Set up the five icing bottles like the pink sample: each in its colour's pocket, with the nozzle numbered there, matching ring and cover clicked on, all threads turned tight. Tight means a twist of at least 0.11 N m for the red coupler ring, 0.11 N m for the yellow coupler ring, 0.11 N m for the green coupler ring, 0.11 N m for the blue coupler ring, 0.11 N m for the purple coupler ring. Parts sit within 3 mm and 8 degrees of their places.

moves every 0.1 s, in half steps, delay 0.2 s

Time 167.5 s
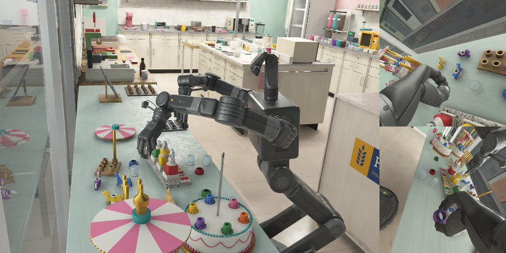C521 R500654669500600500494500400032t515523624i523569625m507570625r490541558l479540553e538620759 L467653575500600500561500579013t515467624i524441625m506437625r490460558l479460552e543596544

R446456589501420502500 L520466616503566500500
R459468567503438500500r499501499l500501499 L517476590503552500500
R468474550503452500500 L514482571502542499500r500498499
R475476542504456502500e474466456 L514484564502538499500e493496516
R476478538504460502500e488436461 L512482565502540499500e491496518
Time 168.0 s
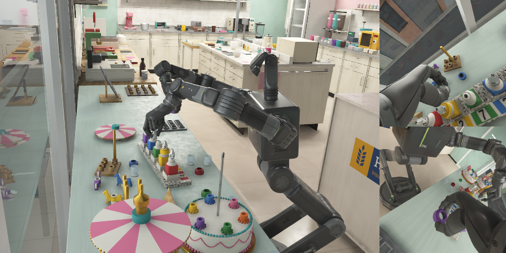C521 R486643693500600498557498418032t515523624i523569625m507570625r490542557l478541551e529620750 L471643605500600500594500533013t515467624i524441625m506437625r490459556l478458551e542592548

R481482531504468502500e499418464 L512482565501538502500e491498518
R485484526503476500500e504412461 L512482565501538502500e487504519
R487486521503478500500e506414454 L512484565500538500500e488504523
R490488516501484502500e507434458 L512482565502538499500
R496494508 L511484564502538499500
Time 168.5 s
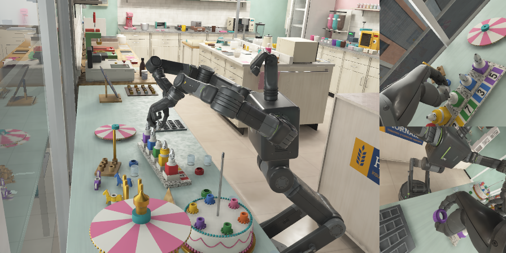C521 R480639702501600499579499439032t515523624i523569625m507570625r490542556l478542551e527606741 L474640621500600500600500501013t515467624i524441625m506437625r490457556l478458550e540591553

L510486546501528502500
L505492522
hold
R503498497 L502498496502500499500
hold
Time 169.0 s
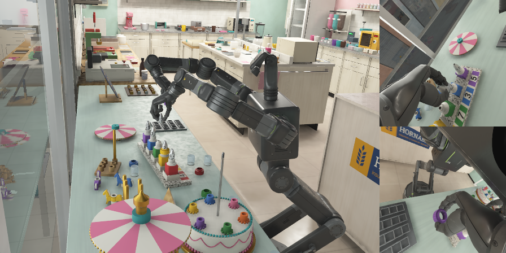C521 R479638704500600500583499445032t515523624i523569625m507570625r490542556l478542551e528597736 L476637634500600500597500475013t515467624i524441625m506437625r490457556l478458550e537592558

hold
hold
hold
R505496496 L505498496
L505498493
R505496496 L503498495
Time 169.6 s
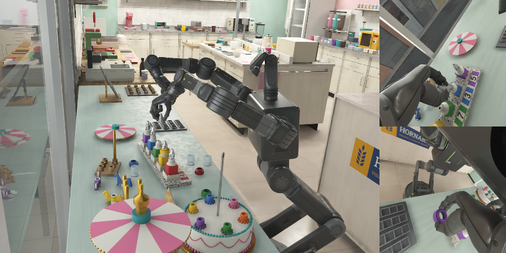C521 R479638704500600500583500445032t515523624i523569625m507570625r490542556l478542551e528597736 L476637634500600500597500475013t515467624i524441625m506437625r490457556l478458550e537592557

hold
R503498497
hold
B500500501
B500497508
B500493522
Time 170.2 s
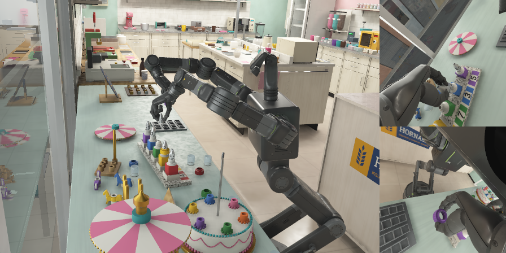C521 R479638704500600500583500445032t515523624i523569625m507570625r490542556l478542551e528597736 L476637634500600500597500475013t515467624i524441625m506437625r490457556l478458550e537592557

B500488538
B501483551
B501479561
B502477570
B502476575
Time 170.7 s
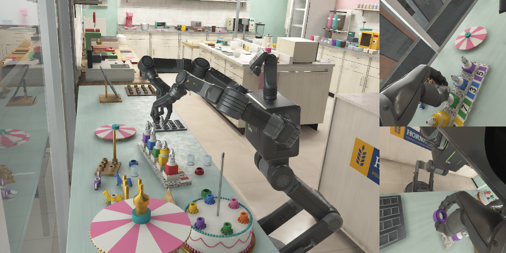C521 R472638693500600500589500455032t515523624i523569625m507570625r490542556l478542551e519597732 L477637623500600500599500487013t515467624i524441625m506437625r490457556l478458550e545592555

B502475576
B502476575
B502478569
B501480561
B501483551
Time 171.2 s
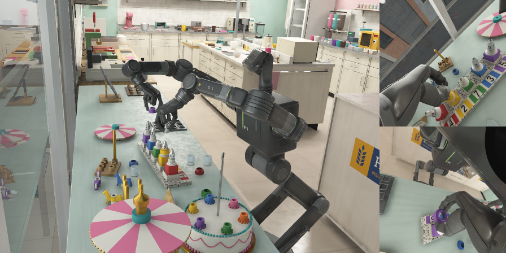C521 R461638668500600500598500480032t515523624i523569625m507570625r490542556l478542551e496597718 L485637602500600500599500514013t515467624i524441625m506437625r490457556l478458550e568592554

B501488538
B500493523
hold
Li498508497m500507497
hold
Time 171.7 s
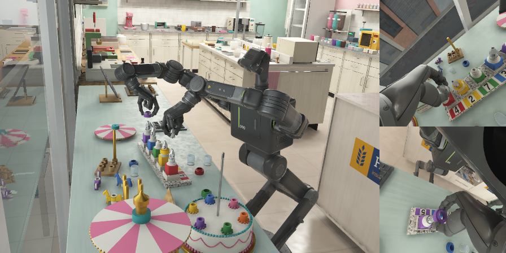C521 R458638653501600500600499495032t515523624i523569625m507570625r490542556l478542551e484597706 L491637591500600500596500528013t515467624i524441625m506437625r490457556l478458550e583592556

hold
hold
R502502499500486500500e511482478
R503506497500476500500e519466461
R505512496498474501500
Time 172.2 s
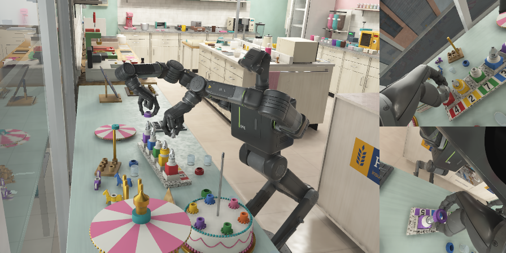C521 R458638653500600500600500495032t515523624i523569625m507570625r490542556l478542551e484597706 L491637591500600500596500527013t515468624i524441625m507438625r490457556l478458550e583592556

R503516497498480501500e507490476
R501514502500488500500
hold
L503498500
hold
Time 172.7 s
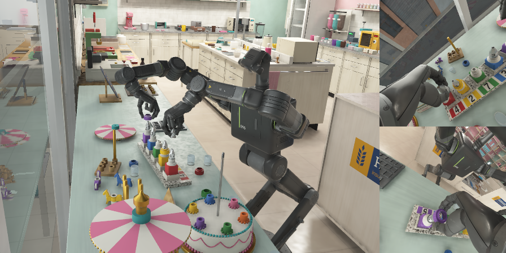C521 R458641653501600500599500512032t515523624i523569625m507570625r490542556l478542551e487592700 L491637591500600500596500527013t515468624i524441625m507438625r490457556l478458550e583592556

hold
R506510501t501517496i500493498m499490496r500501499e495510507
R504526502e487524513
R503540503t501519495i499492498m499489496e483532514
R501544502e483536514
R503540500m500490497e485534513
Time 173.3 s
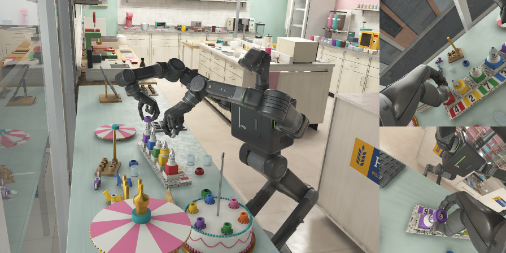C521 R458645653501600500599499512031t515523624i524569625m506569625r490543556l478542551e486594701 L491637591500600500596500527013t515468624i524441625m507438625r490457556l478458550e583592556

R503534500e486534511
R504524499e489526506 Lt502487496i498507498
R503518500e491524505
R503512500e494520505
R503508500500508500500e495514507
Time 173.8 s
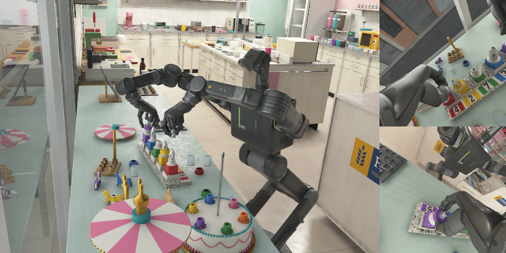C521 R458654653501600500599499512031t515523624i524569625m506570625r490543556l478542551e482602705 L491637591500600500596500527013t515468624i523441625m507438625r490457556l478458550e583592556

R503504500501548502500e494516536
R503500500501592502500
R503500503500620500500e502528612
R501500504499626498500e513532626
R500500503499628498500
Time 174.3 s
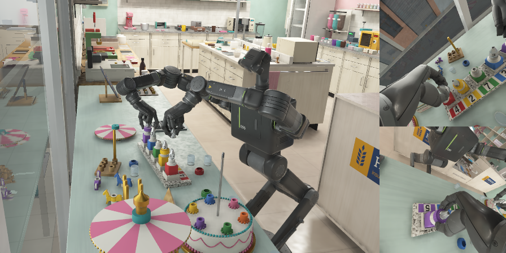C521 R458656653499600501596501473031t515523624i524569625m506570625r490543556l478542551e481606713 L491637591500600500596500527014t515468624i523441625m507438625r490457556l478458550e583592556

R501498502500628500500
R501500502500624500500
R501500502500618500500
R501500502498606501500e536488559
R503500500498596501500
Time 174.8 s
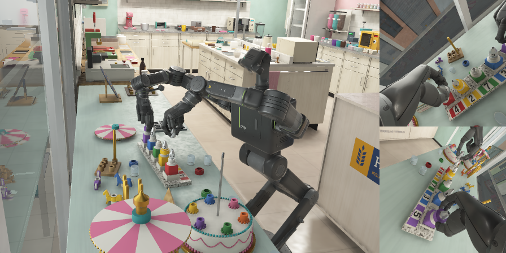C521 R458656654500600501523500403031t515524624i524569625m506570625r490543556l478542551e487610741 L491637591500600500596500527014t515468624i523441625m507438625r490457556l478458550e583592556

R503500500500592500500
R503500500500588500500e509488508
R503500500500588500500e496500493
R503500500500590500500e483514480
R503500500502600499500e471512459
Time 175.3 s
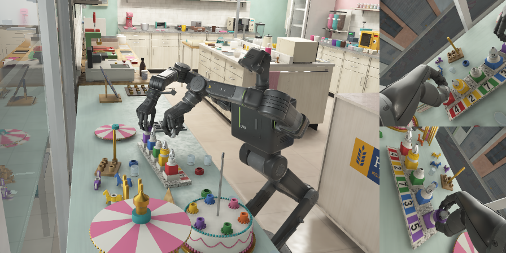C521 R458656654500600500446500416031t515523624i524569625m506570625r490543556l478542551e493607750 L491637591500600500596500527014t515468624i523441625m507438625r490457556l478458550e583592556

R503500500502608499500
R502500499502616499500
R503502497502622499500
R503502497502626499500e482444380
R504502499503626500500
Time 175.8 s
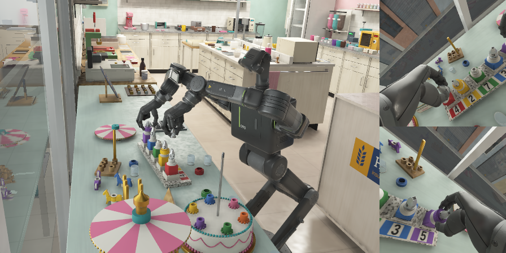C521 R458656654500600499401500489031t515523624i524569625m506570625r490543556l478542551e488606739 L491637591500600500596500527014t515468624i523441625m507438625r490457556l478458550e583592556

R504500502504628499500e499454379
R504502502503628497500e504468388
R504500502502628499500e511468397
R504502502502626499500e510482409
R504500499502604499500e512486430
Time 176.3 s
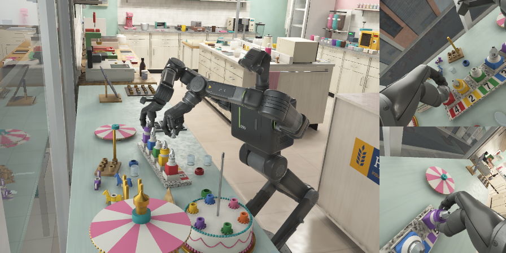C521 R458656654500600500443500582031t515523624i524569625m506570625r490543556l478542551e485595711 L491637591500600500596500527014t515468624i523441625m507438625r490457556l478458550e583592556

R503500500500576497500
R503500500499560498500
R504500502499554498500e499506477
R504502502500550500500t501513498i499494499m500492498e516480463
R503500500500536500500t500504500i500499500m500498500e523470465
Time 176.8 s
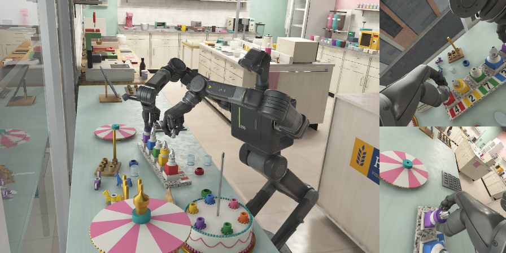C521 R458656653500600500514500599031t515523624i524569625m506570625r490543556l478542551e487593697 L491637591500600500596500527014t515468624i523441625m507438625r490457556l478458550e583592556

R504500499500520500500t500500499i500501500m500501500e518478472
Rt500500499i500502500m500502500
Rt500499500i500503500m500502500 Lt501488496
Rt500498500i500503500m500503500
Rt500494500i500506500m500507500r500499502l500499501
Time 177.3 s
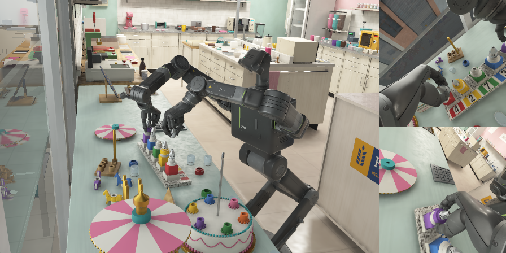C521 R458657654500600501536499593035t515520624i524570625m506571625r490543556l478542551e490589691 L491637591500600500596500527014t515468624i523441625m507438625r490457556l478458550e583592556

R503496500i500506500r500498504l500499504
Rt500497500r500497504l500499503
R501496502500490500500r500499505l501499505
R501496502500448500500
R502496499498404501500r500500503l500500503e514470527
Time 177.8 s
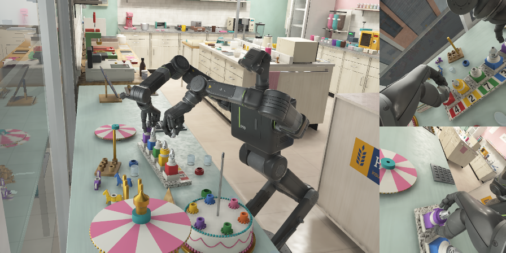C521 R458656654500600500535500594048t515515624i524578625m506578625r490540560l478540554e491589691 L491637591500600500596500527014t515468624i523441625m507438625r490457556l478458550e583592556

R504494499498378501500r500500502l500500502
R504496502500372500500r500500502e502484568
R503498500500372500500r500500502e487510594
R500498500500372500500r500500502l501500501e478534612
R498496501498372501500e478550622
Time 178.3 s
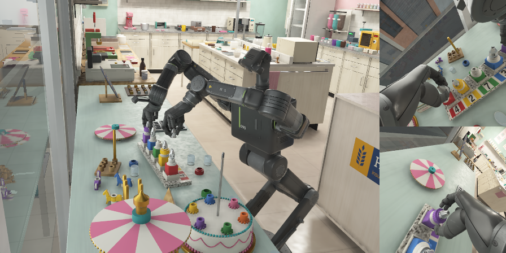C521 R459656654501600500452500588048t515515624i524578625m506578625r490540564l478540558e493583700 L491637591500600500596500527014t515468624i523441625m507438625r490457556l478458550e583592556

R501496502498372501500l500499501e482568629
R501496502498374501500l500499501
R501498502500376503500
R501498502500380503500
R501498502500384500500
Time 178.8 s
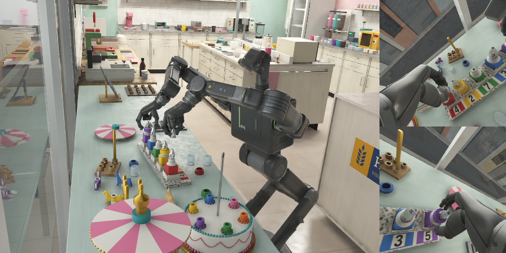C521 R458656653501600500400501498048t515515624i524578625m506578625r490540566l478539560e489596730 L491637591500600500596500527014t515468624i523441625m507438625r490457556l478458550e583592556

R501498502500394500500e515552563
R500498500500400500500
R502498499497406500500
R502498499499404498500
R502498499498406501500e481540487
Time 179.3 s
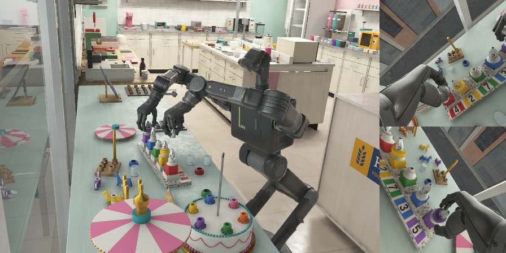C521 R458656654500600501442501418048t515515624i524578625m506578625r490540566l479539560e492610749 L491637591500600500596500527014t515468624i523441625m507438625r490457556l478458550e583592556

R502498499498404501500
R501500502500398500500
R503496500500390500500
R504498499500380500500
R503498497498376501500
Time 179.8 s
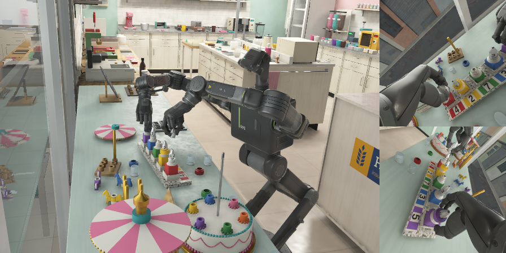C521 R458656654500600500522500402048t515515624i524578625m506578625r490540566l479539560e488617745 L491637591500600500596500527014t515468624i523441625m507438625r490457556l478458550e583592556

R503498497498372501500e467498385
R504498499498376501500
R504498499501396502500e487492402
R504498499501418502500
R503498500503428503500e502466433
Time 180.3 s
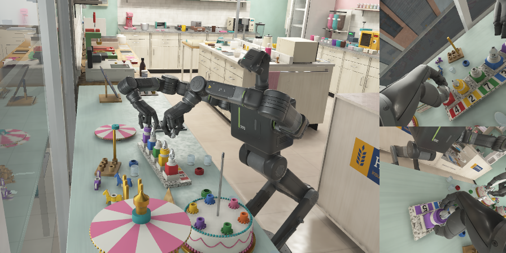C521 R458656653501600499595499469048t515515624i524578625m506578625r490540566l479539560e479618720 L491637591500600500596500527014t515468624i523441625m507438625r490457556l478458550e583592556

R503500500501430502500t501501500e515434436 Le496502501
R503496500501428502500t501507500i499497500m500497500r500500499l500500499e525408430
R503496500501426502500t500501500i500500501m501500500r500500501l501500500e531416431
R503496500500428503500t500506500i500497500m500497500r500500499l500500499e530432439
R503498500500446500500t500501500r500500501l501500500
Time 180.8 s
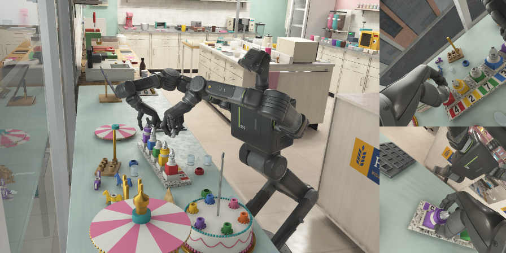C521 R458656654501600500595499531043t515518624i523576625m506577625r490540566l478539559e480607704 L491637591500600500596500527014t515468624i523441625m507438625r490457556l478458550e583592556

R503498500500470500500t500504500i500494500m500495500e509484477
R501500502500488500500t500503500m500495500
Rt500499500i500495500m500495500
Ri500494500m500495500
Ri500494500m500501500
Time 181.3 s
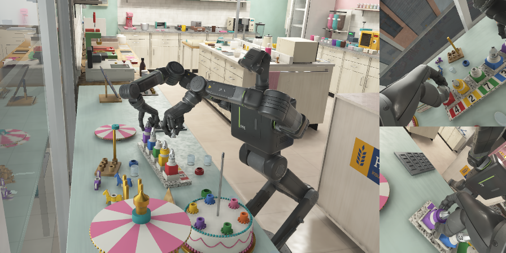C521 R458656653500600500580500560035t515521624i524571626m506572625r490540567l479539559e485597695 L491637591500600500596500527014t515468624i523441625m507438625r490457556l478458550e583592556

Rt500504499i500498499m500499499r500500499
R502498499500506500500t501512498i499497498m500496498r500500497l500501498 Lt500488497i500506498
R502500499500542500500l500500497e487526521
R503500500500588500500t501508499i499496499m500496499r500500497e475546554
R503500503500618500500t501509499i499494499m500495499r500500497l501500497e473552584
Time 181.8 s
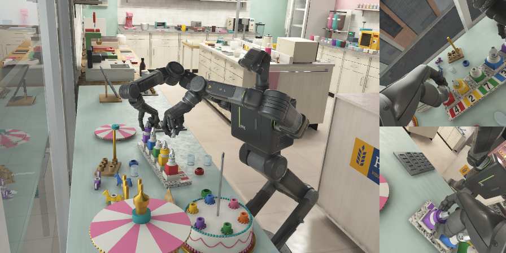C521 R458656653500600500582500558033t515522624i524569625m506570625r490540565l479539558e485597695 L491637591500600500596500527014t515468624i524441625m507438625r490457556l478458550e583592556

R501500504500626500500t501511498i499493499m500494499r500500497e483540599
R501498502500626500500t501513497m500493498r500500497l501501498e495538613
R501498502500626500500t502515497i499492498m500492498r500500497l500500498
R501498502499626498500t503516497i499491498m499491497l500500498
R501498502500626500500r500501497l500500498
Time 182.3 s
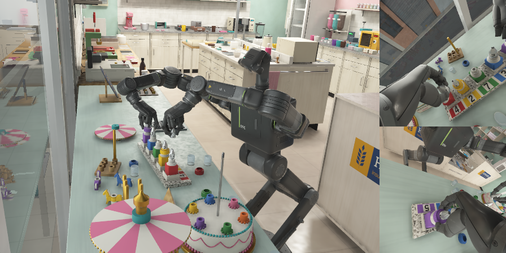C521 R458656653500600501593501463032t514523624i524569625m506570625r490540560l479540554e481607715 L491637591500600500596500527013t514468624i524441625m507438625r490457556l478458550e583592556

R501498502498622501500e538502606
R501498502498618501500l500501499 Lt502487496
R503498500498610501500e539488569
R503500500498600501500t501516496r499501499
R503498500500592500500
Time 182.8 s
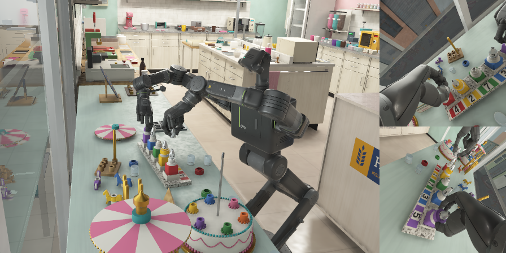C521 R458657654500600500515500401031t515523624i524569625m506569625r490541557l479540552e488609742 L491637591500600500596500527013t515468624i524441625m507438625r490457556l478458550e583592556

R503498500500586500500r500502499l500501499
R504500499500584500500e504494502
R504500499500586500500e491512492
R503500500500594500500e477522475
R502500499502600499500e469514456
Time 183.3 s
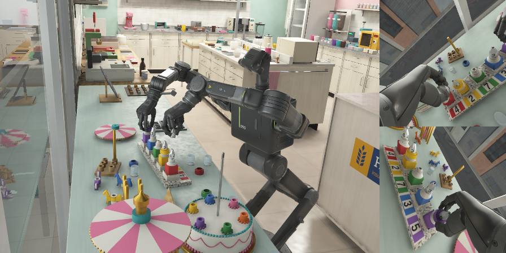C521 R458657654500600500443500417031t515523624i524569625m506569625r490543556l478542551e494605749 L491637591500600500596500527013t515468624i524441625m507438625r490457556l478458550e583592556

R502500499502608499500
R503500497502618499500
R504500499503624500500e477446390
R504500499503626500500e485444381
R503500500503628500500
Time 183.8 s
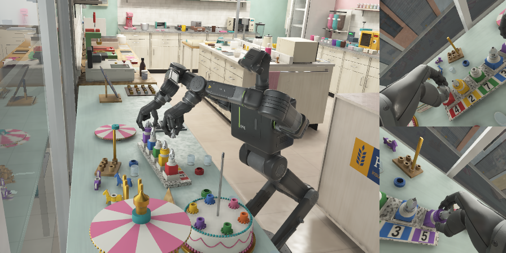C521 R458657653501600500400501493031t515523624i524569625m506569625r490543556l478542551e487605737 L491637591500600500596500527013t515468624i524441625m507438625r490457556l478458550e582592556

R503500500500628500500e494474386
R503500500500626500500e503474394
R504500502502626499500e512470402
R504500502502624499500e511484419
R503500500500626500500e510492427
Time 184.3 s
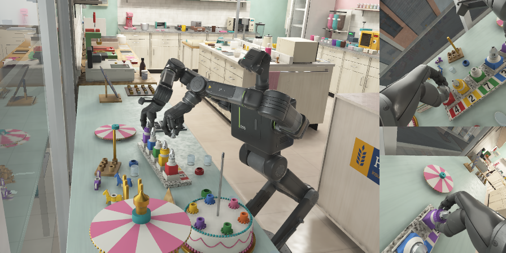C521 R458657653500600500447500585031t515523624i524569625m506569625r490543556l478542551e485595710 L491637591500600500596500527013t515468624i524441625m507438625r490457556l478458550e582592556

R503500500500602500500t501508499i499495499m500496499
R502500499500560500500t500501500i500501500m500499500 Lt503487496i498506498
R501500502500526500500t500499500m500501500
Rt500499500i500502500m500502500
Rt500498500i500502500m500502500
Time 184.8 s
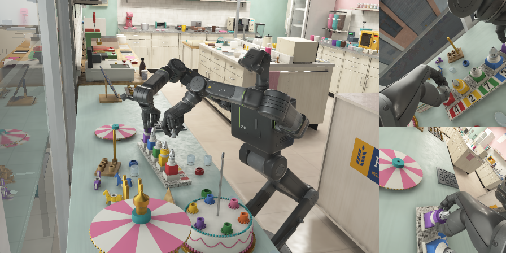C521 R458657653500600500525500597033t515521624i524570625m506570625r490543556l478542551e487594695 L491637591500600500596500527013t516468624i524441625m507438625r490457556l478458550e583592556

R503498500t500498500i500503500m500503500
Rt500494500i500507500m500506500r500500503l500499503
Rt500496500m500506500r500499504
Rr500498507l501498506
R503498500500488500500m501502500l500499504e505492496
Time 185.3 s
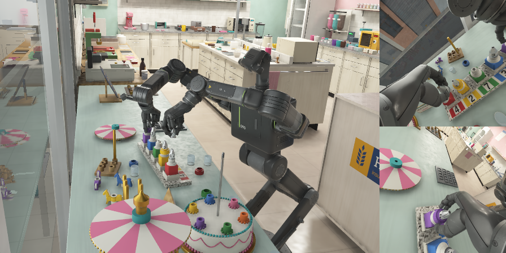C521 R458657653500600500526500597044t515517624i524576625m506575625r490543558l478541552e487594695 L491637591500600500596500527013t516468624i524441625m507438624r490457556l478458550e583592556

R503496500500448500500r499501503l500500503
R503496500500404500500r500500502l500500502
R503496500498380501500r500500502e509474552
R503496500498374501500i499500500
R501496502500374500500r500499501l501500501
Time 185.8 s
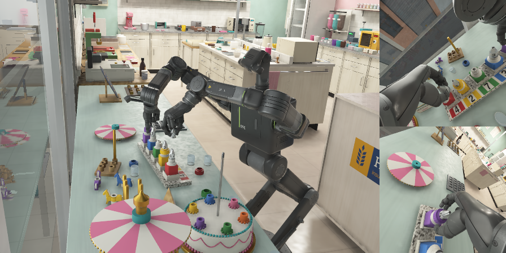C521 R458657653500600500483500599048t515516624i524578625m507578625r490541564l478540558e488591698 L491637591500600500596500527013t516468624i524441625m507438624r490457556l478458550e583592556

R501496502500374500500r500499501 Lt501487496
R501498502500374500500
R503498500498376501500
R503496500498376501500
R501496502498378501500
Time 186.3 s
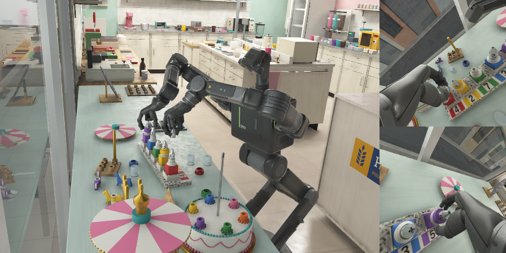C521 R458657653501600500405501531048t515515624i523578625m507578625r490540566l479539559e489591720 L491637591500600500596500527013t516468624i524441625m507438624r490457556l478458550e583592556

R501496502500384503500
R501498502498390501500
R503498500500398500500e513546554
R500498500500402500500
R500496500500408500500e497540515
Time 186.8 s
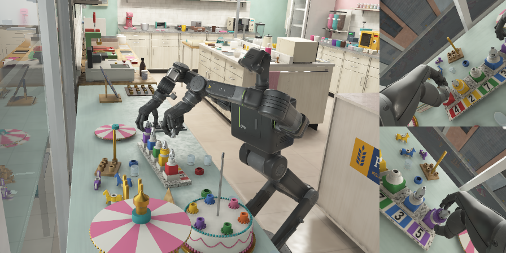C521 R459657654500600500422500437048t515515624i523578625m507578625r490540566l479539559e491606745 L491637591500600500596500527013t516468624i524441625m507438624r490457556l478458550e583592556

R500498500498408501500e486548499
R501500502500408500500
R501498502500404500500
R504496499500394500500
R503498497498386501500
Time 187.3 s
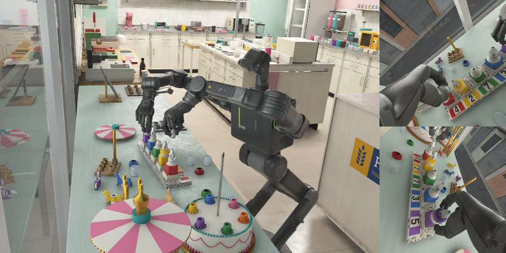C521 R458657654500600501490501400048t515515624i523578625m507578625r490540566l479539559e490615748 L491637591500600500596500527013t516468624i524441625m507438625r490457556l478458550e583593556

R503498497498380501500
R503498497500376500500
R504498499500376500500e467494382
R504498499500380500500
R504498499500398500500 Lt500487496m499506498
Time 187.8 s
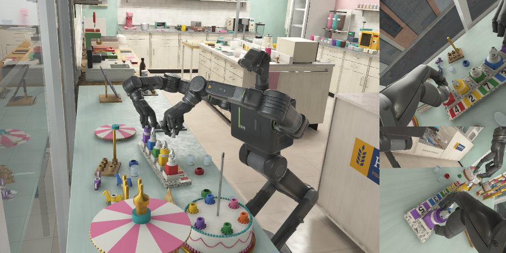C521 R458657654500600500578500438048t515515624i523578625m507579625r490540566l479539559e481618730 L491637591500600500596500527013t516468624i524441625m507438624r490457556l478458550e583593556

R506500501501416502500e495492424
R503498500501426502500e505460434
R503498500500426503500t500501500e518426434 Le498500501
R502496499500424503500t501506500i500497500m500497500r500500499e528412430
R503496500500422503500t500502500i500498500m500498500r499500500e533418434
